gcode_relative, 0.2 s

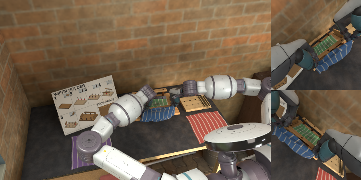R 769 -85 152, 0 1 -100, 100 1 0, 0, tips 13 50 150, 31 57 153, 6 73 152. L 792 101 166, 1 1 -100, -96 27 -1, 0, tips 23 -53 151, 30 -71 154, 6 -66 152. Base. Camera -265 565 1261, 73 -26 -63, -35 -94 -1

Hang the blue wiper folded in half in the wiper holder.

T1 G91 G1 X17.2 Y0.0 Z1.0 A-0.6 B-0.8 C0.0 S0.0
T2 G91 G1 X17.9 Y-0.7 Z-0.1 A0.0 B-0.5 C0.0 S0.0
